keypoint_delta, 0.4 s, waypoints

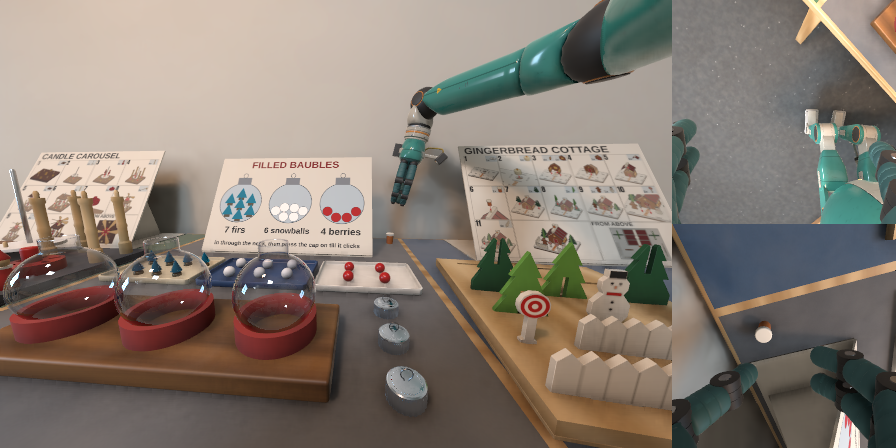R 167 37 594, -22 97 3, -29 -4 -96, 40, tips 0 -29 145, 12 28 147, -12 28 147. L -416 -129 -57, 0 100 0, 83 0 56, 126, tips 0 75 145, 12 -74 147, -12 -74 147. Base. Head -34 10. Camera 168, 0 18 98, 100 0 0

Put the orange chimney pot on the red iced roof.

R488551515525497516480497541t500500500i500500500m500500500 L500500500 B500500500 E500501
